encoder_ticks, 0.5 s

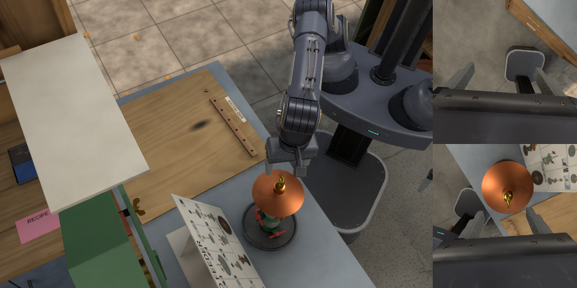R joints -21 46 -2 49 -18 92 -19, 583 -94 351, 0 0 -100, 63 -77 0, 76. L joints -8 12 -9 98 -19 70 5, 424 282 301, 0 0 -100, 0 -100 0, 110. Torso joints 585. Base. Camera 1114 30 1306, -45 -27 -85, -53 85 0
1811,2571,2026,2606,1848,3093,1828,76,1962,2181,1941,3168,1828,2849,2104,110,585,0,0,2048

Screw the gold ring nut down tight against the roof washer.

1779,2362,2028,2918,1844,3006,1888,110,1962,2182,1941,3167,1828,2849,2104,110,585,0,0,2048
